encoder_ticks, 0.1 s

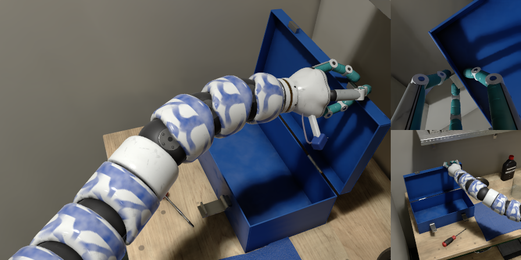R joints -25 14 -13 14 -76 -14 -62, 931 273 318, 98 7 -20, -16 86 -49, 27, tips 0 -20 147, 22 13 146, -17 9 146. Torso joints 827. Camera 475 -207 841, 20 65 -73, 96 -29 0
1766,2210,1905,2208,1181,1891,1339,27,0,-20,147,22,13,146,-17,9,146,827

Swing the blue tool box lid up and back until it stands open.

1763,2215,1913,2201,1183,1892,1360,24,0,-19,147,18,11,146,-16,9,147,827
